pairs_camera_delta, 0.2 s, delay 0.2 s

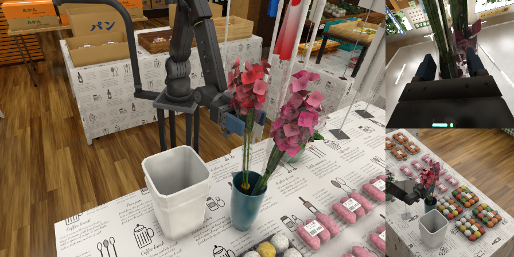R 144 -15 592, 59 46 -67, 81 -34 48, 66. Camera 736, 0 -81 -59

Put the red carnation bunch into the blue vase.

position x=-2 y=+69 z=+44 rotation rx=+0.4 ry=+0.1 rz=-0.1 grip=-4
